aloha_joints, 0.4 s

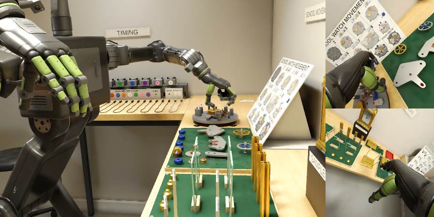R joints -17 79 59 116 86 -97 16, 350 -457 255, 0 0 -100, 100 0 0, 96, tips 15 -12 123, 21 106 124, 4 106 125, -13 107 122, -28 104 102. L joints 90 76 -95 122 53 -58 57, 476 314 88, 9 0 -100, -100 0 -9, 31, tips 16 -14 111, 16 -77 109, 6 -43 74, -10 -40 66, -21 -39 59. Torso joints 432. Base. Camera 683 -835 344, -36 91 -21, 93 35 -5
[1.569, 1.333, -1.660, 2.124, 0.921, -1.017, 0.992, 0.32, 0.016, -0.014, 0.111, 0.016, -0.077, 0.109, 0.006, -0.043, 0.074, -0.010, -0.040, 0.066, -0.021, -0.039, 0.059, -0.292, 1.376, 1.026, 2.019, 1.501, -1.691, 0.282, 1.00, 0.015, -0.012, 0.123, 0.021, 0.106, 0.124, 0.004, 0.106, 0.125, -0.013, 0.107, 0.122, -0.028, 0.104, 0.102, 0.432, 0.000, 0.000, 0.000]

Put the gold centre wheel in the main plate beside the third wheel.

[1.585, 0.970, -1.710, 1.922, 0.843, -1.165, 1.277, 0.12, 0.017, -0.029, 0.106, 0.017, -0.067, 0.108, 0.006, -0.043, 0.074, -0.010, -0.040, 0.066, -0.021, -0.039, 0.059, -0.290, 1.383, 1.028, 2.014, 1.506, -1.694, 0.283, 1.00, 0.015, -0.012, 0.123, 0.021, 0.106, 0.124, 0.004, 0.106, 0.125, -0.013, 0.107, 0.122, -0.028, 0.104, 0.102, 0.428, 0.000, 0.000, 0.000]
